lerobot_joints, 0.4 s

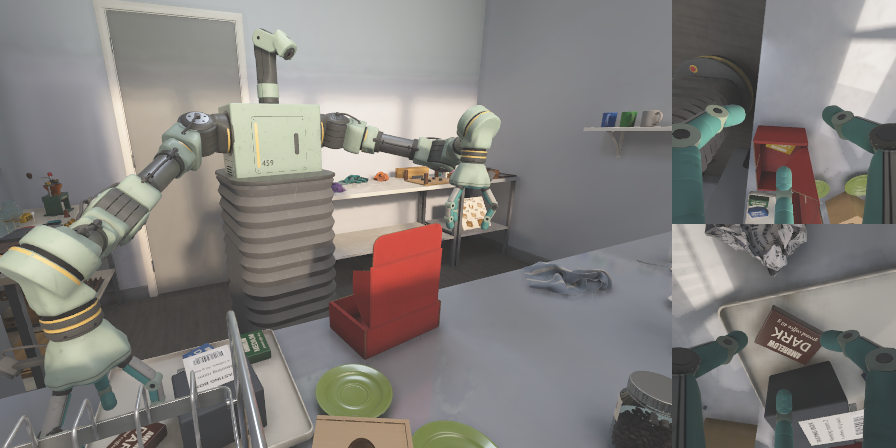R joints 56 36 -30 49 89 -117 -98, 594 -443 857, 3 9 -99, -68 73 5, 80, tips 0 -48 147, 42 24 146, -42 24 146. L joints 66 51 -50 95 134 -139 -54, 504 336 1003, -1 -9 -100, 81 58 -6, 85, tips 0 50 147, 44 -25 146, -43 -25 147. Torso joints 408. Base. Camera 1069 -345 1238, -84 46 -27, 48 87 -2
{"right_j1.pos": 55.9, "right_j2.pos": 36.0, "right_j3.pos": -29.7, "right_j4.pos": 48.7, "right_j5.pos": 89.3, "right_j6.pos": -116.9, "right_j7.pos": -98.0, "right_grip.pos": 57, "right_thumb_x.pos": 0.0, "right_thumb_y.pos": -48.2, "right_thumb_z.pos": 146.6, "right_index_x.pos": 41.9, "right_index_y.pos": 23.9, "right_index_z.pos": 146.3, "right_middle_x.pos": -41.6, "right_middle_y.pos": 24.2, "right_middle_z.pos": 146.4, "left_j1.pos": 65.6, "left_j2.pos": 51.1, "left_j3.pos": -50.2, "left_j4.pos": 95.1, "left_j5.pos": 133.7, "left_j6.pos": -139.1, "left_j7.pos": -53.5, "left_grip.pos": 60, "left_thumb_x.pos": 0.0, "left_thumb_y.pos": 50.3, "left_thumb_z.pos": 146.8, "left_index_x.pos": 44.2, "left_index_y.pos": -25.2, "left_index_z.pos": 146.5, "left_middle_x.pos": -43.2, "left_middle_y.pos": -25.1, "left_middle_z.pos": 146.7, "t1.pos": 408.3, "forward.pos": 0.0, "left.pos": 0.0, "turn_left.pos": 0.0}

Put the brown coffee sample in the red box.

{"right_j1.pos": 55.3, "right_j2.pos": 32.6, "right_j3.pos": -30.4, "right_j4.pos": 38.0, "right_j5.pos": 82.2, "right_j6.pos": -105.9, "right_j7.pos": -108.8, "right_grip.pos": 57, "right_thumb_x.pos": 0.0, "right_thumb_y.pos": -48.3, "right_thumb_z.pos": 146.6, "right_index_x.pos": 42.3, "right_index_y.pos": 24.0, "right_index_z.pos": 146.3, "right_middle_x.pos": -41.7, "right_middle_y.pos": 23.8, "right_middle_z.pos": 146.4, "left_j1.pos": 65.6, "left_j2.pos": 51.2, "left_j3.pos": -50.2, "left_j4.pos": 95.2, "left_j5.pos": 133.7, "left_j6.pos": -139.0, "left_j7.pos": -53.5, "left_grip.pos": 60, "left_thumb_x.pos": 0.0, "left_thumb_y.pos": 49.9, "left_thumb_z.pos": 146.6, "left_index_x.pos": 45.0, "left_index_y.pos": -25.6, "left_index_z.pos": 146.4, "left_middle_x.pos": -43.3, "left_middle_y.pos": -25.2, "left_middle_z.pos": 146.6, "t1.pos": 408.3, "forward.pos": 0.0, "left.pos": 0.0, "turn_left.pos": 0.0}
